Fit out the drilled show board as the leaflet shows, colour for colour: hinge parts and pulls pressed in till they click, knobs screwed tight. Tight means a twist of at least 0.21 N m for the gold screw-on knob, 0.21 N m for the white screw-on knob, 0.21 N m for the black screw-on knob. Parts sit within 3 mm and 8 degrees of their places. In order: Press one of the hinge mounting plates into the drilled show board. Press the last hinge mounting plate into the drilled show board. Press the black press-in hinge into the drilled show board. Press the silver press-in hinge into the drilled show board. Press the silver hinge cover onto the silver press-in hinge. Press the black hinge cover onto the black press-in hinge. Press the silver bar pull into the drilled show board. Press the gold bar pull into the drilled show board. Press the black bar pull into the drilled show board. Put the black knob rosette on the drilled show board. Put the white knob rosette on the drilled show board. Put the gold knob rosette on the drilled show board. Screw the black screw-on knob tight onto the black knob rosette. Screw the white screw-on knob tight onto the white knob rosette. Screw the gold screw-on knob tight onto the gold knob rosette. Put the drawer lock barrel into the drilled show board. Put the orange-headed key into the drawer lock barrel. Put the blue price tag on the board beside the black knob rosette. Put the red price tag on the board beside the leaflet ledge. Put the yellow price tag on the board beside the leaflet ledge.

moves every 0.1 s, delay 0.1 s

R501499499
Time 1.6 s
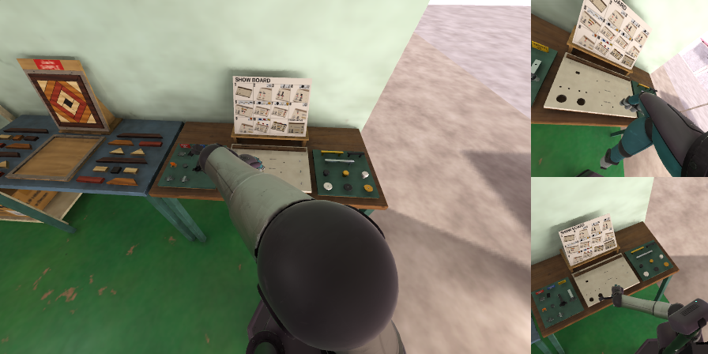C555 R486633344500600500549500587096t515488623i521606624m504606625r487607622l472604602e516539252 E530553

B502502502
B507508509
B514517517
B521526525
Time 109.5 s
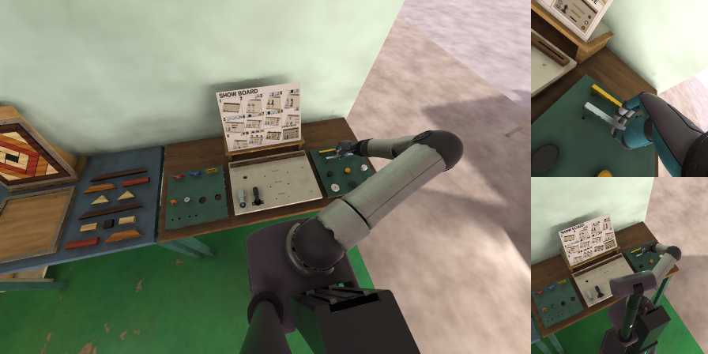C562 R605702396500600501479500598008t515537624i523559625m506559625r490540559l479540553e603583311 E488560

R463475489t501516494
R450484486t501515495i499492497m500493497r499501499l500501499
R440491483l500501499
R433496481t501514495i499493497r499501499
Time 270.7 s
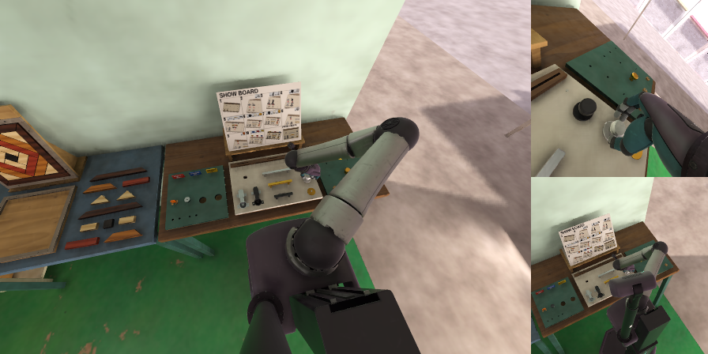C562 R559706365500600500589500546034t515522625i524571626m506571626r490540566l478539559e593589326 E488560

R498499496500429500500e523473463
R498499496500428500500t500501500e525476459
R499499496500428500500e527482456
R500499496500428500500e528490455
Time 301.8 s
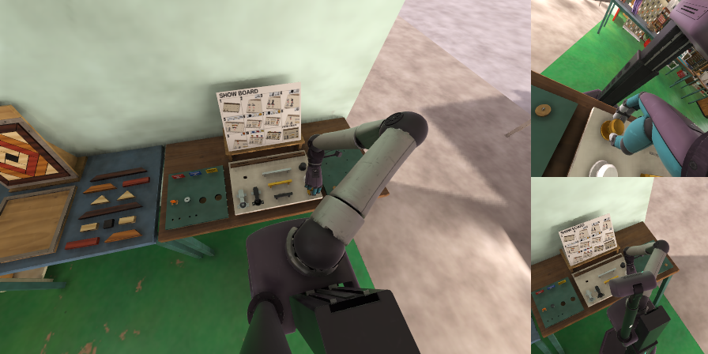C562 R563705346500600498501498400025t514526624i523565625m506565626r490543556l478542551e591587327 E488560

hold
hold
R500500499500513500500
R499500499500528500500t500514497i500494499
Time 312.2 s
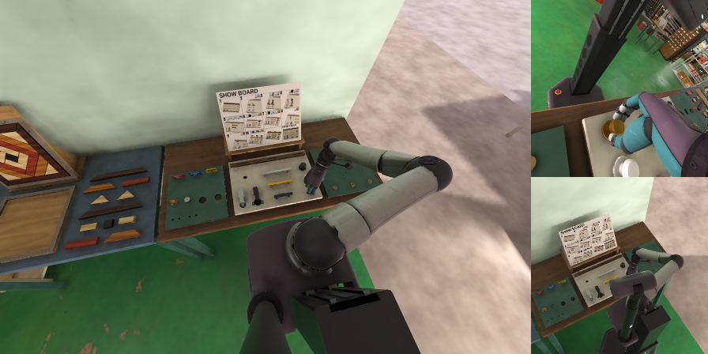C562 R563705345500600500429500429026t515525624i523565625m506566625r491540559l479540553e615605300 E488560

R498499499500572500500e520493438
R498499500501572500500i499496499r499501499
R498499500501572501500l500501499
R498500500501572501500
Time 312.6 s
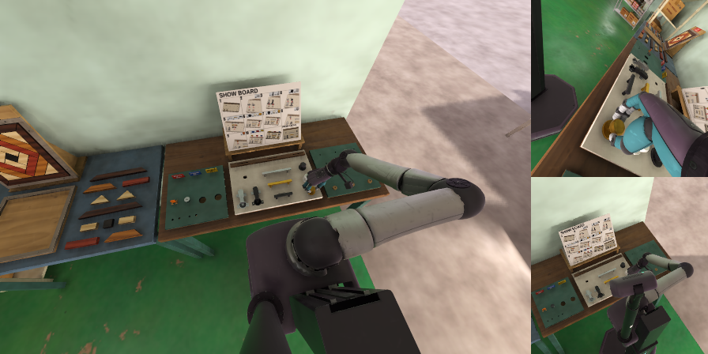C562 R562705346501600499400501501025t515525624i524565625m507567625r490541557l479541551e620601283 E488560

R498500500501571501500r500502499
R497500501501571501500
R497499501501571501500
R498499502501571500500e457447570
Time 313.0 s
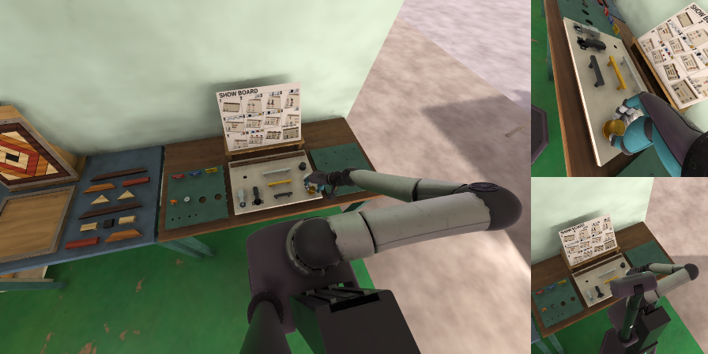C562 R561705346500600499430501572025t513525624i523563625m507566625r490543556l478542551e615584286 E488560

R500499502501572499500
R503499501500572498500t504514497i500501500
R504499500500572497500t505515497i500499499m499498499e469506561
R504500499499571497500t505515497i500499500e474517555
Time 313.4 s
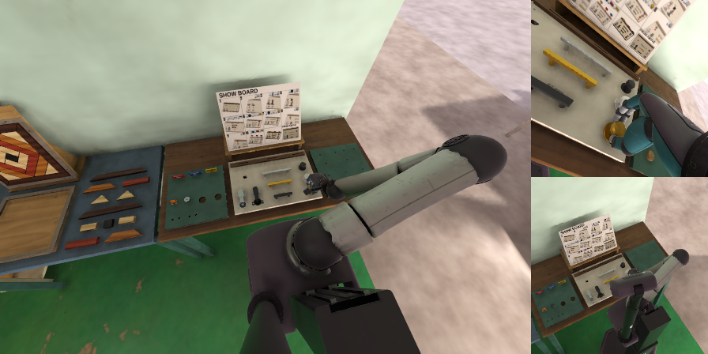C562 R561705347497600500503500600025t513523624i523562624m507565625r490543556l478542551e604577306 E488560

R503500498498571497500e478525549
R502500498498570498500t502514497
R501500498498571498500e485531536
R501500498498571499500t500514497
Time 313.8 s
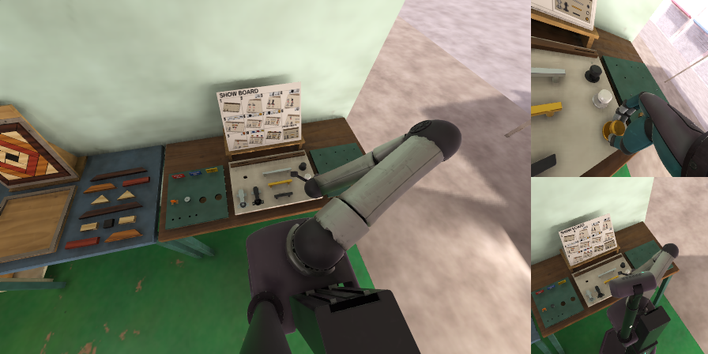C562 R563705347499600501573500569025t516524625i523563625m506565625r490543556l478542551e598585320 E488560

R500500498498571499500e492533522
R500500498499571500500t500513497
R499500497499571500500e502532508
R499500497499572500500
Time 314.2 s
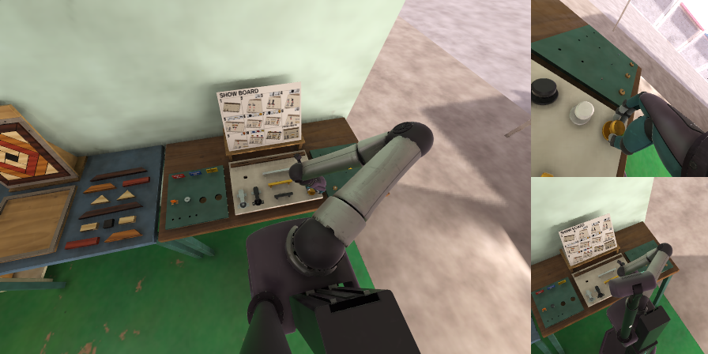C562 R564705346500600501600500497025t515524625i523563625m506566625r490543556l478542551e597595325 E488560

R499500497499572501500t500513497i499497499m501497500e510530496
R499500498499572501500
R498500498499571501500e519526484
R498500498500571501500
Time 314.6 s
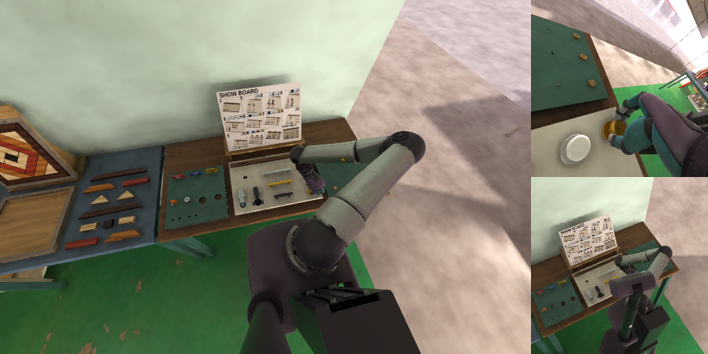C562 R564705346501600501568500427025t515524625i523563625m507566625r490543556l478542551e601603322 E488560

R498500498500572501500
R497500498500572501500
R497500499500567501500e527516462
R497500499501559501500
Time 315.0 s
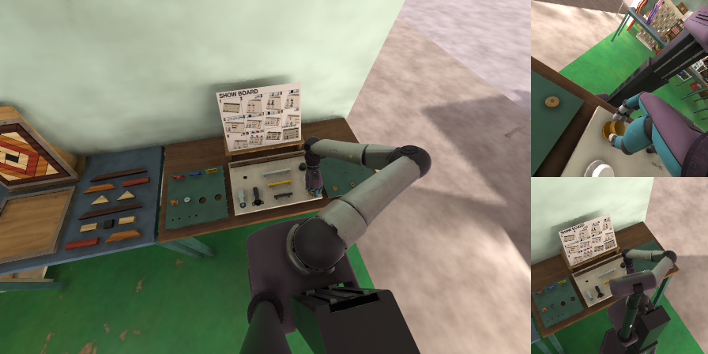C562 R564706345501600500496500400025t514524624i523563625m507566625r490543556l478542551e608609313 E488560

R498500500501544501500
R498499500501527501500
hold
hold
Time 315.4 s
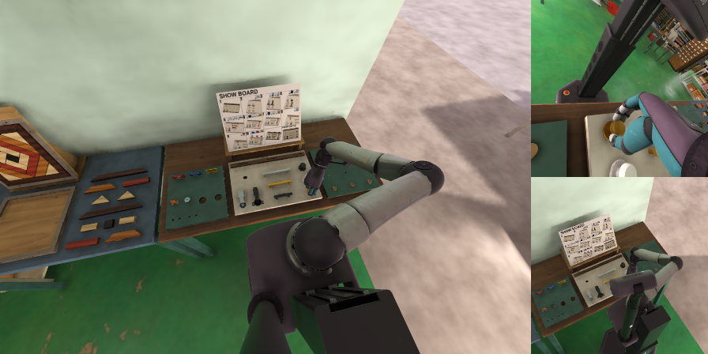C562 R563706345501600499452500412025t513525624i523563625m507566626r490543556l478542551e613612306 E488560

R498500501t503513497m499496499
hold
hold
R498500501501487501500t501506499i500498499m500498499
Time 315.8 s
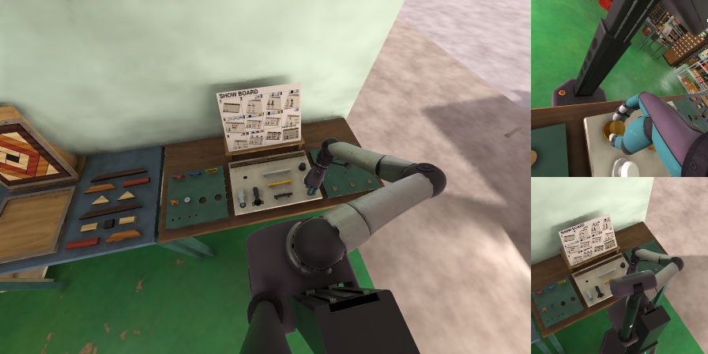C562 R563706345500600499450500413025t515525624i523563625m506566626r490543556l478542551e613612306 E488560

R499500500501472500500t499500500i500499500m501500500
R499500500501454500500t498497500i500501500m501502500
R499499501500441500500t498495500i500504500m500504500e477490535
R499499501500433500500m500504500
